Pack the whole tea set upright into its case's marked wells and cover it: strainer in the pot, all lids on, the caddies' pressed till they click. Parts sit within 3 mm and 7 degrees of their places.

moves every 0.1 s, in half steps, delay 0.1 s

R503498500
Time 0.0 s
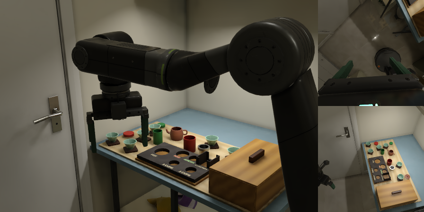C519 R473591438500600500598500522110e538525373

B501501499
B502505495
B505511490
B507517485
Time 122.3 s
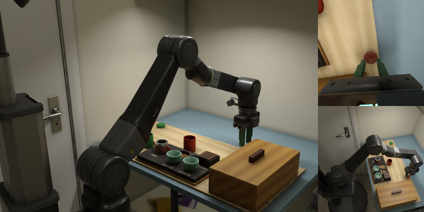C519 R582651566500600500575500566034e512548523

hold
R498518499
R498536499
R498530499
R498512499500500500466
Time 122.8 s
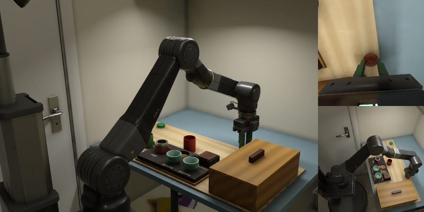C519 R582656566500600500575500566034e513550525

R498502499
R498502499
hold
hold
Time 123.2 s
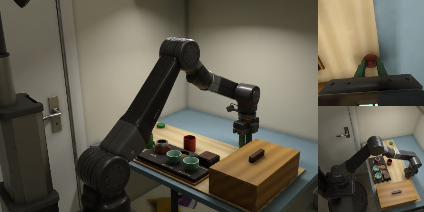C519 R581657566500600500575500566020e514550525

hold
hold
hold
R496484499
R491462498
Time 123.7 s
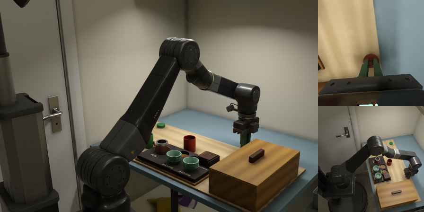C519 R581657566500600500575500566014e514550525

R474434498
R452420497
R427426497
R407444497
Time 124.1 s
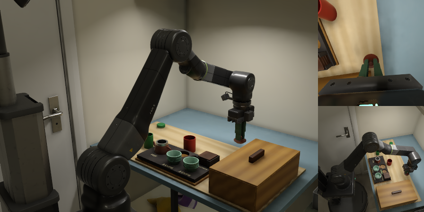C519 R574642566500600500575500566014e507543521

R397462497
R394474498
R392484496
R391490495
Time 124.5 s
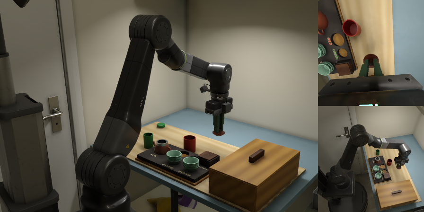C519 R551635565500600500575500566014e491531514

R390494497
R390498497
R390498497
R391498495
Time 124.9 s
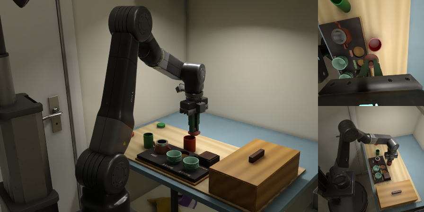C519 R527634564500600500575500566014e477524508

R391498495
R394500495
R415506496
R440514497
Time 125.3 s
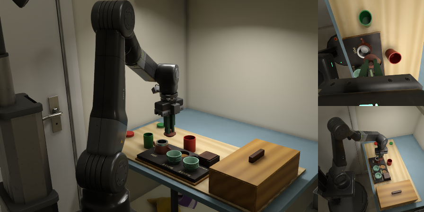C519 R502635563500600500575500566014e465520500

R468522499
R490526500
R500518500
hold
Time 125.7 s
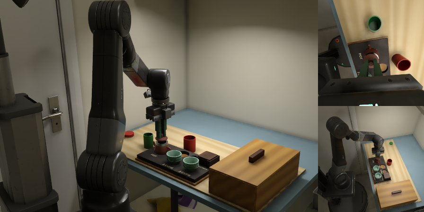C519 R498640563500600500575500566014e464520502

hold
hold
R501496498
hold
R501504498
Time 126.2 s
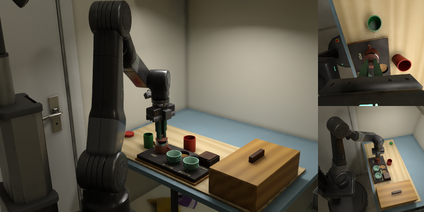C519 R498640563500600500575500566014e464520502

R501512498
R501514498
R500510497500500500510
R500504497500500500508
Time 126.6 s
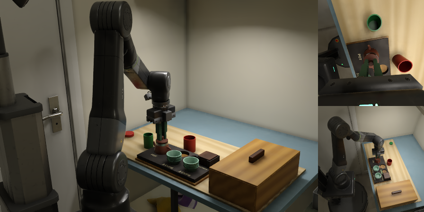C519 R498642563500600500575500566014e465521504

R500500500
R500498500
hold
hold
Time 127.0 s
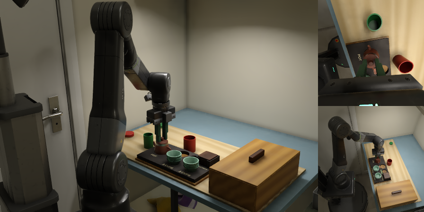C519 R498642563500600500575500566022e465521504

hold
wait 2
R501484498
R499466502501500498540
R488456513503500500540
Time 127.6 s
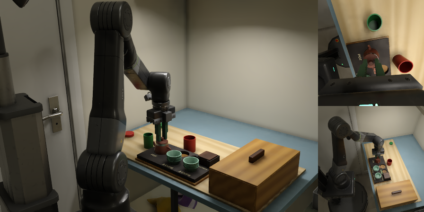C519 R498641563500600500575500566022e464521503

R474458531502500501540
R461472555500500503538
R449492574502500504500
R443502582503500502500
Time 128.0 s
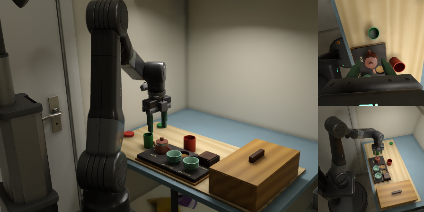C519 R493633570499600501575500566066e462520502

R442504584505500504500
R442506584506500505500
R443510582506502505500
R443514582505502504500
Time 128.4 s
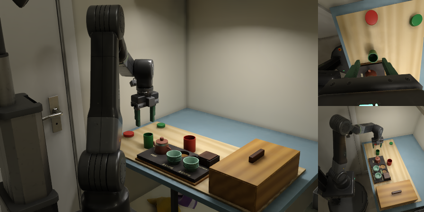C519 R479634589497600504575500566066e459524513

R444518581505500504500
R444528578
R448538571
R461554555
